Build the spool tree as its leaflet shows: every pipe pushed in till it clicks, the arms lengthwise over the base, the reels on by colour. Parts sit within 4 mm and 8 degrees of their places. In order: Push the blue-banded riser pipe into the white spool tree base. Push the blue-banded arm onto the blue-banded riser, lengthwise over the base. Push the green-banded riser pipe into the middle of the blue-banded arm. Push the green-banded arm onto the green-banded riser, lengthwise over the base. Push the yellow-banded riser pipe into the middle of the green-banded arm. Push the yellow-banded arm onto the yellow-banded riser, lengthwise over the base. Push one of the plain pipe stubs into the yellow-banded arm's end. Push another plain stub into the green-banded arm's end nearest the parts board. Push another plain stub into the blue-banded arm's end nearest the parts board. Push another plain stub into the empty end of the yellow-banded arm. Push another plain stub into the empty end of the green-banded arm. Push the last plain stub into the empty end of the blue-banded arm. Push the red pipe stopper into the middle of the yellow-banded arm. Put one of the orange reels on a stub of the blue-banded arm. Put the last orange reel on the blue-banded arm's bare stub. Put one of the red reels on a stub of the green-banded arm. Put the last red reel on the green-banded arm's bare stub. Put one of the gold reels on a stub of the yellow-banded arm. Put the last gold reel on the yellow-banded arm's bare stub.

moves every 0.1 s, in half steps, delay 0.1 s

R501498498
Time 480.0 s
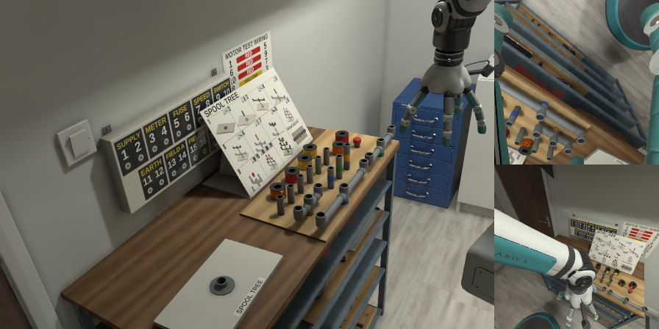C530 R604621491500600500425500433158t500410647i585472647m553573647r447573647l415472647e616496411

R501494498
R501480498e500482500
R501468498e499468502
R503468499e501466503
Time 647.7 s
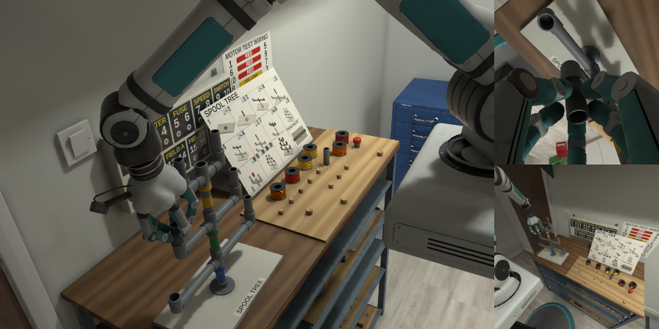C530 R453624414510598517550480584022t500480646i519495646m511515646r489515646l480495646e533507410

R503466497t500494500i506497500m505506500r496506500l496498500
R502452493t500494501m505506501r496505501l496497501
R496450487r497504501
R488460473i502499501
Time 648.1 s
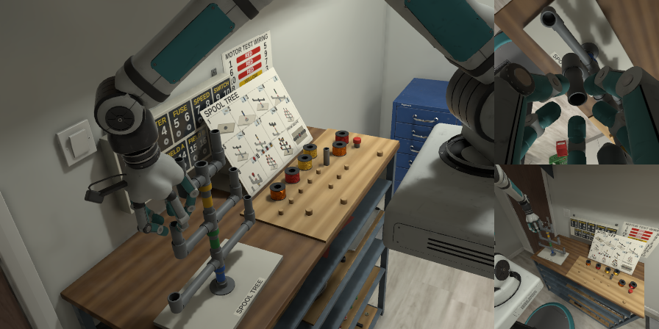C530 R452615413509598517550480584035t500475646i524492646m515520646r485520646l476492647e536505410

R487476457l499499500
R508486456m500501500
R536490463
R570494475
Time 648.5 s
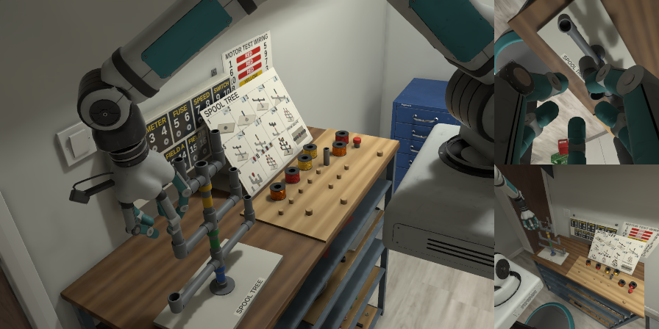C530 R454612404510598517550480584036t500474647i525492647m515521647r485521647l475492647e538503407

R595498484
R605502503500500500500
R605506524
R595510548
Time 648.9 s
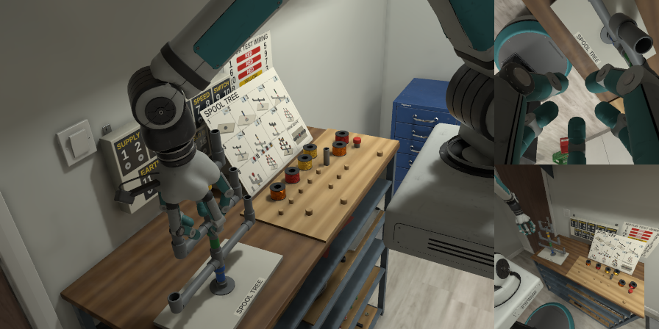C530 R475613404509598518550480584036t500474647i525492647m515521647r485521647l475492647e553494408

R584512566501500499500
R574514579
R565514587
R558516594
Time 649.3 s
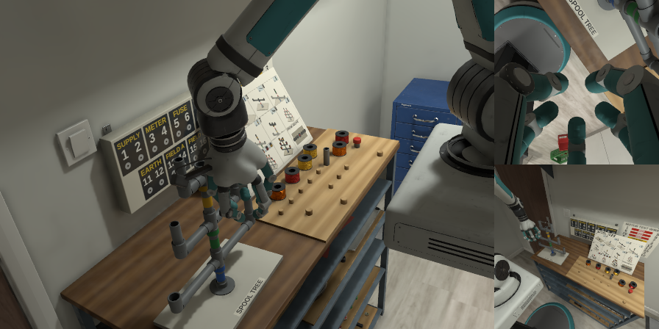C530 R491616421509598518550480584036t500474647i525492647m515521647r485521647l475492647e564489413

R554516595501500499500
R549518596
R547520596503500497500
R545522598
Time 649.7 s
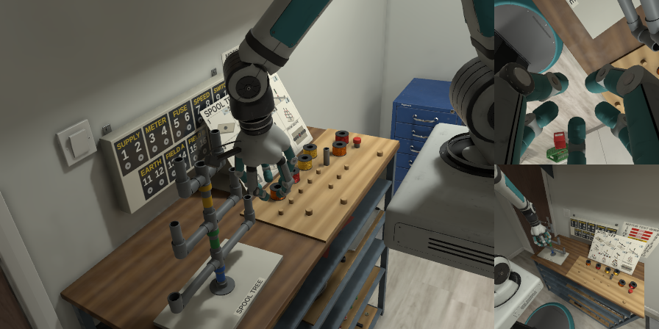C530 R502620442510598518550479584037t500474647i525492647m515521647r485521647l475492647e568488419

R545522598
R544522599
R542522600
R539524600504498499500
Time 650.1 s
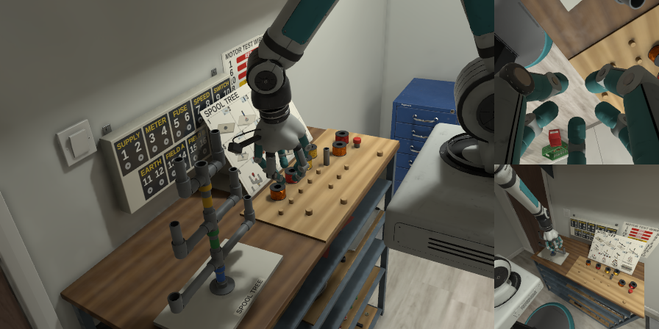C530 R511626463511598518550479584037t500474647i525492647m515521647r485521647l475492647e567488425

R539524600
R537524600
R537524600
R537524603
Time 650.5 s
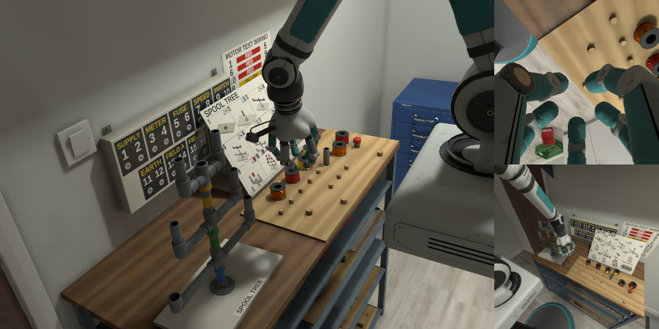C530 R519631485511597519549478584037t500474647i525492647m515521647r485521647l475492647e564491435

R537526603504500499500
R535526601
R535524601
R537524600
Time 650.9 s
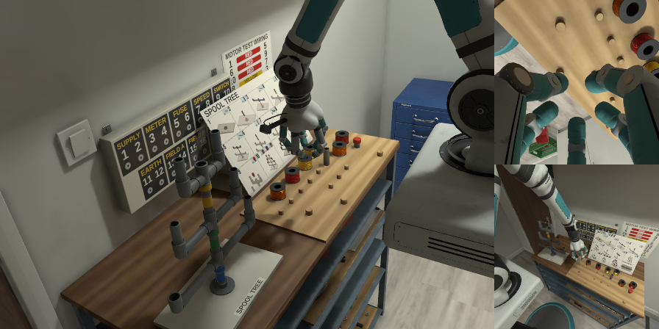C530 R527637508512597520549476584037t500474647i525492647m515521647r485521647l475492647e562496448

R537526600
R535526601
R535526601504500499500
R535524601
